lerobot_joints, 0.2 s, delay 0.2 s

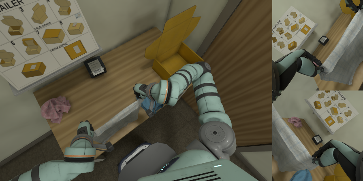R joints 65 56 -28 144 122 -143 130, 369 -148 312, 0 0 -100, 99 17 0, 0, tips 11 33 104, 18 43 106, 3 42 105. L joints 106 68 -76 144 100 -94 120, 364 102 310, 0 0 -100, -98 22 0, 0, tips 14 -34 104, 19 -45 106, 2 -38 104. Torso joints 261. Base. Camera 196 24 897, 32 -28 -91, -60 -80 3
{"right_j1.pos": 65.0, "right_j2.pos": 56.3, "right_j3.pos": -28.5, "right_j4.pos": 144.3, "right_j5.pos": 122.2, "right_j6.pos": -142.6, "right_j7.pos": 129.8, "right_grip.pos": 0, "right_thumb_x.pos": 11.2, "right_thumb_y.pos": 33.5, "right_thumb_z.pos": 104.3, "right_index_x.pos": 18.4, "right_index_y.pos": 43.0, "right_index_z.pos": 105.7, "right_middle_x.pos": 2.8, "right_middle_y.pos": 42.4, "right_middle_z.pos": 105.1, "left_j1.pos": 106.4, "left_j2.pos": 68.3, "left_j3.pos": -76.1, "left_j4.pos": 143.9, "left_j5.pos": 100.5, "left_j6.pos": -94.4, "left_j7.pos": 119.9, "left_grip.pos": 0, "left_thumb_x.pos": 14.3, "left_thumb_y.pos": -33.8, "left_thumb_z.pos": 103.9, "left_index_x.pos": 19.4, "left_index_y.pos": -44.6, "left_index_z.pos": 106.0, "left_middle_x.pos": 2.4, "left_middle_y.pos": -38.1, "left_middle_z.pos": 104.3, "t1.pos": 261.1, "forward.pos": 0.0, "left.pos": 0.0, "turn_left.pos": 0.0}

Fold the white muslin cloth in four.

{"right_j1.pos": 64.7, "right_j2.pos": 56.4, "right_j3.pos": -28.3, "right_j4.pos": 144.3, "right_j5.pos": 122.1, "right_j6.pos": -142.5, "right_j7.pos": 129.5, "right_grip.pos": 0, "right_thumb_x.pos": 15.0, "right_thumb_y.pos": 55.1, "right_thumb_z.pos": 94.6, "right_index_x.pos": 16.0, "right_index_y.pos": 27.9, "right_index_z.pos": 98.8, "right_middle_x.pos": 3.8, "right_middle_y.pos": 35.5, "right_middle_z.pos": 101.1, "left_j1.pos": 106.4, "left_j2.pos": 68.0, "left_j3.pos": -76.1, "left_j4.pos": 143.7, "left_j5.pos": 100.4, "left_j6.pos": -94.5, "left_j7.pos": 120.0, "left_grip.pos": 0, "left_thumb_x.pos": 15.5, "left_thumb_y.pos": -53.9, "left_thumb_z.pos": 94.8, "left_index_x.pos": 16.1, "left_index_y.pos": -28.6, "left_index_z.pos": 98.7, "left_middle_x.pos": 3.9, "left_middle_y.pos": -33.0, "left_middle_z.pos": 101.5, "t1.pos": 261.1, "forward.pos": 0.0, "left.pos": 0.1, "turn_left.pos": 0.0}
